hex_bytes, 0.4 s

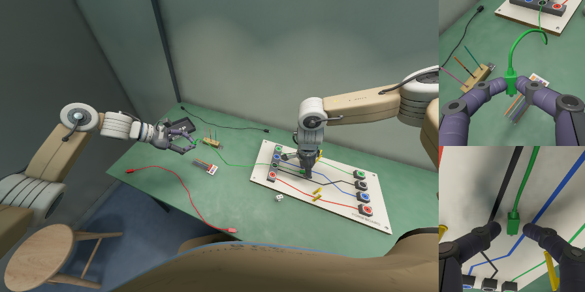R 361 552 307, 34 94 -3, 7 0 100, 23, tips 0 -20 146, 0 20 147. L -105 427 352, 77 60 23, 21 12 -97, 6, tips 0 11 146, 0 -12 145. Base. Camera 1370, 0 78 62, 100 0 0

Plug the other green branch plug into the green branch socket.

800800800800800800D18800800800800800800800800800800800800FFF800800800800800800800800800
